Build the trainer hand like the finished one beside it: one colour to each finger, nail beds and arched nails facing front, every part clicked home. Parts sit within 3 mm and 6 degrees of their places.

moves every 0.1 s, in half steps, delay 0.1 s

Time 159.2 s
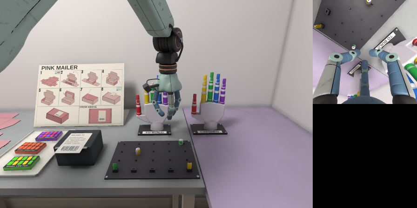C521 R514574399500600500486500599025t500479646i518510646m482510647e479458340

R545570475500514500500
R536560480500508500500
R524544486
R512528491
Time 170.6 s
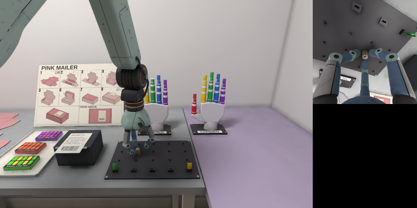C521 R484594382500600500401500513025t500479646i518510646m482510646e470455341

hold
hold
hold
Rt500504500i496498500m503498500
hold
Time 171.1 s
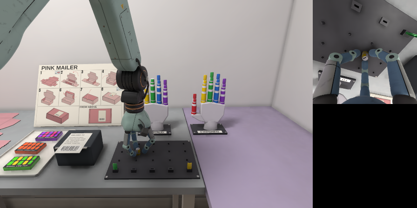C521 R484594382500600500401500513024t500480646i518510646m483510646e470456342

hold
Rt500504500i496498500m503498500
Rt500504500i496498500m503498500
Ri496498500m503498500
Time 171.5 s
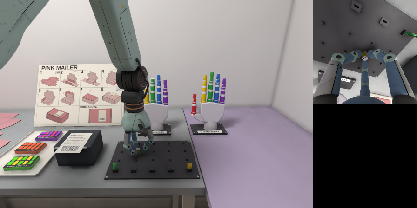C521 R484594382500600500401500513015t500485646i513508647m486508646e470455342

Rt500504500i496498500m504498500
Rt500504498i494497497m506497497
Rt500509495i488493492m512493492
Rt500513493i483490488m517490489
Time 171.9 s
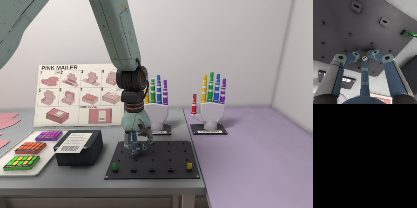C521 R484594382500600500401500513011t500486646i511507646m488507646e470455342

R500492500
R500476500i485491490
R501460506500502500500
R503446515500508500500
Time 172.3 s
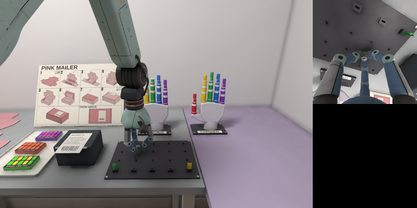C521 R484589382500600500401500513010t500487646i510506645m488507646e469453339

R506430531500516500500
R509418543499526502500
R512412550499534502500
R510410551500540500500
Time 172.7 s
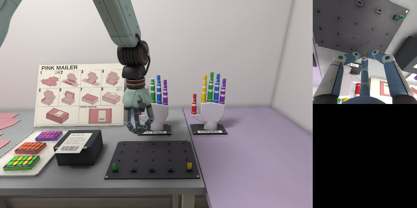C521 R486572390500600500405500531010t500487646i510506645m488507646e466447334

R510412551500544500500
R511410554500546500500
R512410556500546500500
R512412553500546500500
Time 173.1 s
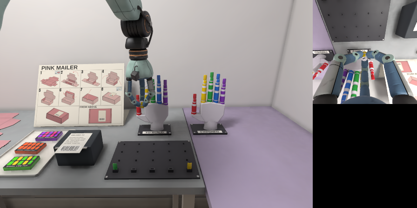C521 R489553402500600500421500561010t500487646i510506645m488507646e464445332

R511416560500544500500
R510424569502540501500
R508450577502534501500
R505484581500528500500
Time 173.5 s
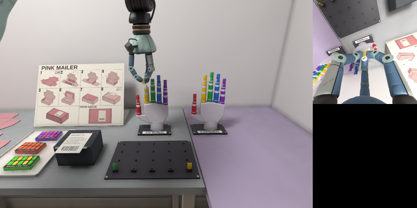C521 R491537416500600500443500582010t500487646i510506645m488507646e465450337

R504512567500518500500t500512493i486492491
R502530537500508500500
R500528513
R500514503
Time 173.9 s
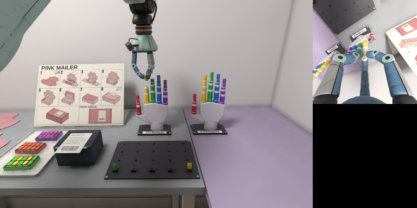C521 R491541426500600499450501587010t500487645i511506645m488507646e466458345

hold
hold
hold
hold
R498508499502502497500t500514492i483490489m518489488
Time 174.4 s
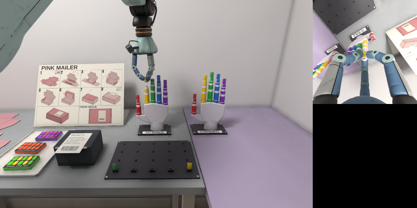C521 R491541426500600500450500586010t500487645i511506645m488507646e466458345

R496516499502502494500t500515492m519489487
R497516500i482490488
R500514500
R502514501
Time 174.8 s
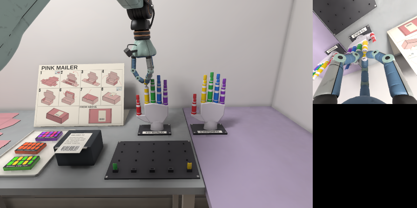C521 R491544426503600501450501587010t500487645i510506645m488507645e466457345

R500514500
R498518499
R500524500
R500526500
